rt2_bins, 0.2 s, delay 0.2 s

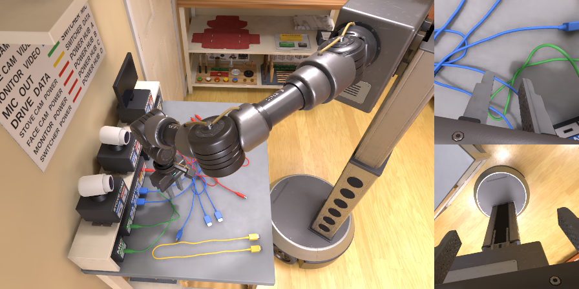R 293 -119 512, 0 0 -100, 0 -100 0, 110. L 353 621 88, -13 1 -99, 3 100 1, 29. Base. Camera -53 916 924, 39 -50 -78, -80 -60 -1

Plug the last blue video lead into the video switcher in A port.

0 128 128 128 128 128 128 0 107 121 122 135 161 96 188 128 128 128
